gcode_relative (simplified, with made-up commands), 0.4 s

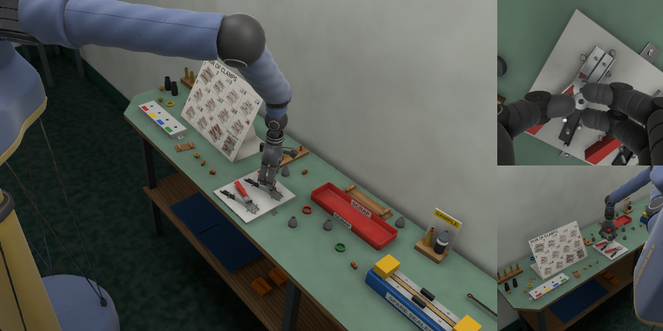R 344 -866 62, 0 1 -100, -98 19 0, 6, tips 0 -16 159, 15 11 161, -15 12 161. Base. Camera -939 -1015 1163, 77 14 -63, 20 -98 2

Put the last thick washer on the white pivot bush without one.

G91 G1 X-0.5 Y-0.2 Z-4.9 A0.0 B0.0 C0.0 S0.0
